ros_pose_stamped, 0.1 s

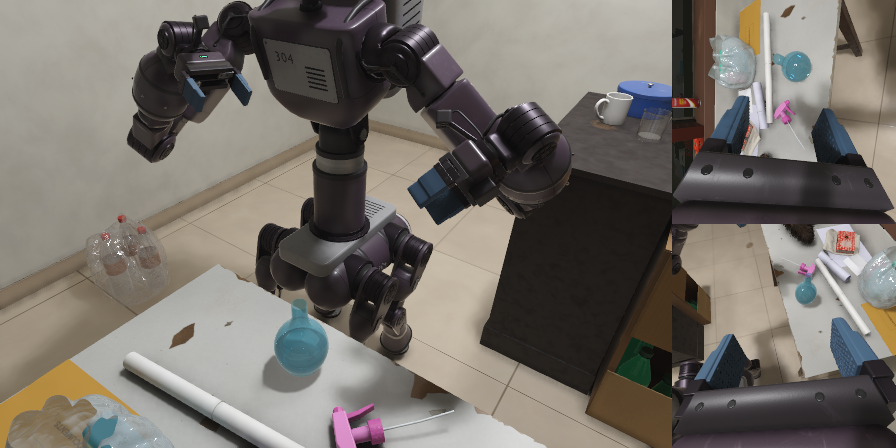R 449 23 382, 18 86 -48, 98 -15 11, 94. L 444 475 303, 54 -56 -62, -71 9 -70, 70. Camera 1020 724 663, -67 -50 -55, -60 80 0
right_pose: {position: {x: 0.4485, y: 0.0229, z: 0.3820}, orientation: {x: -0.632, y: -0.583, z: -0.417, w: 0.294}}
right_gripper: {position: 0.0940}
left_pose: {position: {x: 0.4442, y: 0.4749, z: 0.3028}, orientation: {x: -0.523, y: 0.734, z: -0.428, w: 0.066}}
left_gripper: {position: 0.0700}

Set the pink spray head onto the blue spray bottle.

right_pose: {position: {x: 0.4484, y: 0.0226, z: 0.3823}, orientation: {x: -0.631, y: -0.583, z: -0.418, w: 0.294}}
left_pose: {position: {x: 0.4929, y: 0.4838, z: 0.2666}, orientation: {x: -0.563, y: 0.726, z: -0.374, w: 0.122}}
left_gripper: {position: 0.0630}
